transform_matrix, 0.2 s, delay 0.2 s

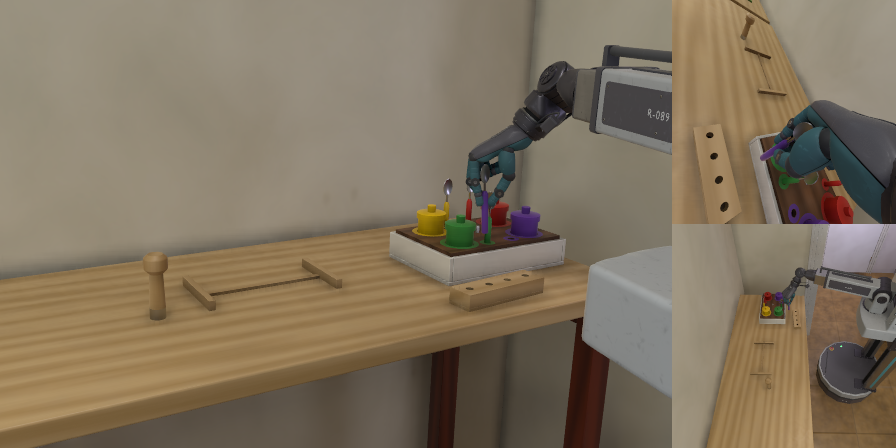R 629 49 165, 1 0 -100, 57 82 0, 1, tips 15 41 121, 24 60 122, 6 54 121, -8 28 64, -17 31 56. Base. Camera -520 707 464, 92 -30 -26, -31 -95 2
matrix: -0.818 0.575 0.007 0.629 0.575 0.818 0.000 0.049 -0.006 0.004 -1.000 0.165; gripper: 0.001; thumb: 0.015 0.041 0.121; index: 0.024 0.060 0.122; middle: 0.006 0.054 0.121; ring: -0.008 0.028 0.064; little: -0.017 0.031 0.056
base: 0.000 0.000 0.000

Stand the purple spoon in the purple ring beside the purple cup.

matrix: -0.742 0.670 0.007 0.669 0.671 0.742 0.000 -0.005 -0.005 0.005 -1.000 0.223; gripper: 0.000; thumb: 0.018 0.050 0.118; index: 0.022 0.051 0.120; middle: 0.006 0.052 0.121; ring: -0.008 0.028 0.063; little: -0.016 0.031 0.057
